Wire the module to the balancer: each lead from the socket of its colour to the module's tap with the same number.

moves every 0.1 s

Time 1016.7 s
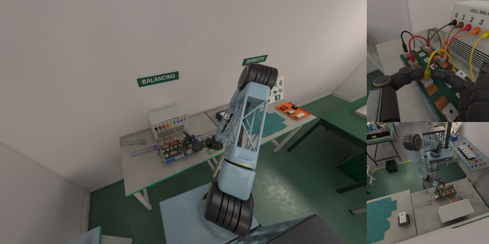C545 R496701386411542518521504598016t500479658i530623659m500519660r470628653e576558372

Rr500500501
Rt500504500i500502498m500497500r500497503
Rt500505500m500495500
Rt500505500m500495500r500497503
Rt500501500m500495500
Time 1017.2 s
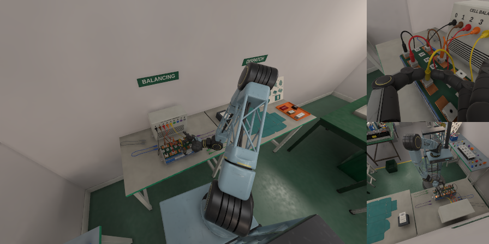C545 R496701386411542518521504598009t500483658i530622660m500515660r470625657e576558372

Rt500502498i500502498m500495497
Rt500509494i500499500m500484490r500497503
Rt500516489i500496503m500475482r500493506
Rt500517488i500493505m500474481r500491508
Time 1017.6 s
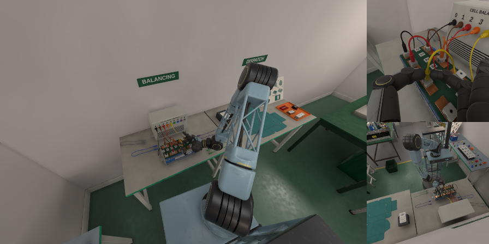C545 R496701386411542518521504598006t500484657i530617664m500513659r470622660e576558372

Rt500518489i500494504m500473482r500492506
Ri500496503r500492506
Rr500493505
Ri500501499
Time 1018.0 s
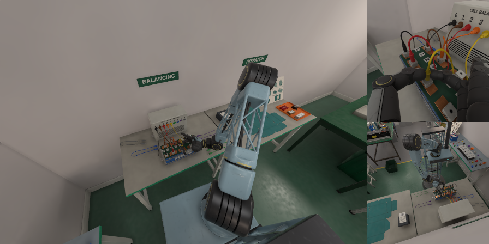C545 R496701386411541518522504598005t500485657i530608671m500513659r470610669e576558372

hold
hold
R500501500
R499503500m500472481r500499500
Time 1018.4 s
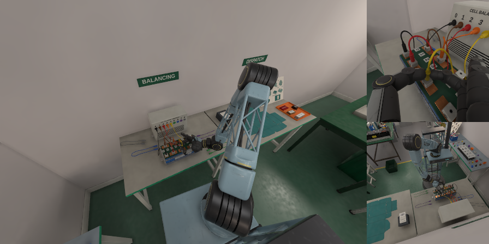C545 R496701386411542518522503598005t500485657i530603673m500513659r470608670e576558372

R499505500
R499508500
R499512500
R498518500
